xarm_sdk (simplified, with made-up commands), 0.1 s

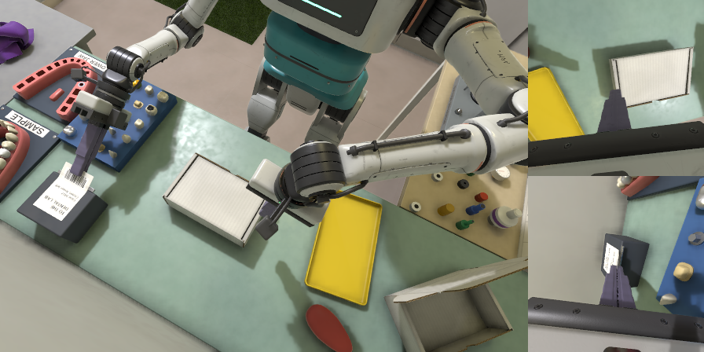R 638 -307 910, 91 8 -42, -42 -3 -91, 0. L 519 105 954, 0 -18 -98, 2 -98 18, 0. Camera 705 143 1541, -39 -13 -91, -49 87 9
right.set_servo_cartesian([638.4, -307.4, 910.3, -114.6, 0.3, -85.0])
right.set_gripper_position(2)
left.set_servo_cartesian([518.5, 105.4, 953.7, 169.8, 0.1, 1.4])
left.set_gripper_position(0)

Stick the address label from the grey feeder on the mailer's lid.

right.set_servo_cartesian([637.4, -306.4, 911.4, -114.7, -0.4, -84.7])
right.set_gripper_position(17)
